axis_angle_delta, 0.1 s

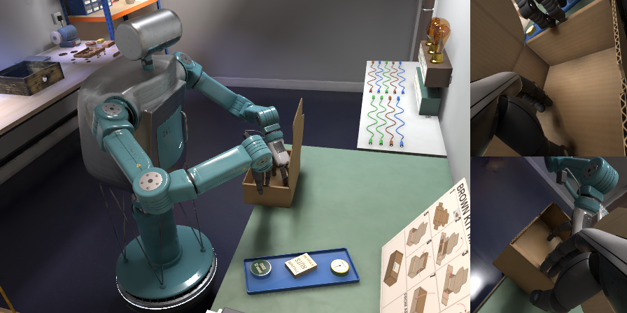R 529 -144 854, 1 2 -100, -5 100 2, 32, tips 15 23 124, 21 69 125, 4 70 125. L 551 10 777, 1 0 -100, -69 73 -1, 68, tips 15 -4 124, 21 -87 125, 4 -88 125. Base. Camera 808 -1097 1582, -30 80 -52, 95 31 -8

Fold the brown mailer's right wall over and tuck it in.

right position: 0.1 -0.2 -1.3; rotation: -0.99 0.15 0.04 1.4; gripper: 3.4; thumb: 0.0 0.0 0.0; index: 0.0 0.4 0.1; middle: 0.0 0.1 0.0
left position: -0.1 0.3 -1.4; rotation: 0.53 0.85 -0.08 1.2; gripper: 6.7; thumb: 0.0 -0.1 0.0; index: 0.0 0.0 0.0; middle: 0.0 0.1 0.1
base: 0.0 0.0 0.0
